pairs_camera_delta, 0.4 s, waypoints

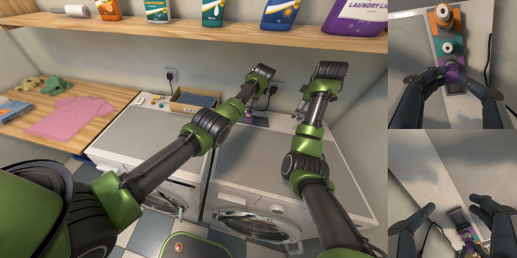R 507 -81 685, 0 69 73, -62 57 -54, 64, tips 0 -41 145, 12 40 146, -12 39 146. L 318 -118 783, 2 67 74, 47 -66 58, 16, tips 0 18 144, 12 -16 146, -12 -15 146. Base. Camera 583, 0 -69 -73

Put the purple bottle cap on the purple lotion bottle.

R: position x=+0 y=+0 z=+0 grip=+1 thumb thumb_x=+0 thumb_y=+0 thumb_z=+0 index index_x=+0 index_y=+0 index_z=+0 middle middle_x=+0 middle_y=+0 middle_z=+0 | L: position x=+1 y=-4 z=-4 rotation rx=+0.1 ry=+0.0 rz=+0.0 grip=-15 thumb thumb_x=+0 thumb_y=-20 thumb_z=-8 index index_x=+0 index_y=+17 index_z=-6 middle middle_x=+0 middle_y=+15 middle_z=-6 | base forward=+0 left=+0 turn_left=+0.0
